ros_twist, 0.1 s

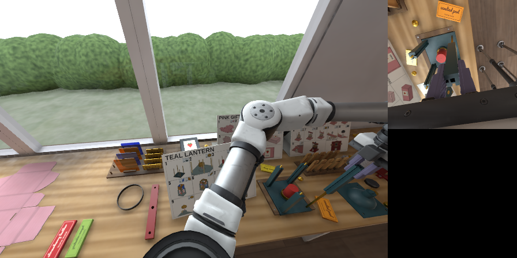R 429 -559 303, -1 0 -100, -100 1 1, 20. Base. Head -7 39. Camera 255 -10 674, 77 -9 -63, -12 -99 0

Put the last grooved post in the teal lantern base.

twist: {linear: {x: 0.001, y: 0.000, z: -0.143}, angular: {x: 0.00, y: 0.00, z: 0.00}}
gripper: {position: 0.000}
cmd_vel: {linear: {x: 0.000, y: 0.000}, angular: {z: 0.00}}
head: {pan: 0.00, tilt: 0.00}
